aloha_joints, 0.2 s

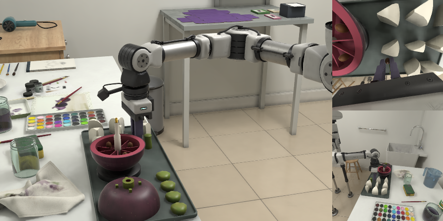R joints 60 89 -87 100 89 -93 18, 751 -92 43, 0 0 -100, 37 -93 0, 13. Torso joints 524. Camera 694 1032 568, -2 -93 -37, -100 2 -1
[1.047, 1.554, -1.527, 1.738, 1.561, -1.616, 0.311, 0.12, 0.524]

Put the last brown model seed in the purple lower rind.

[1.005, 1.620, -1.468, 1.704, 1.635, -1.667, 0.284, 0.09, 0.524]
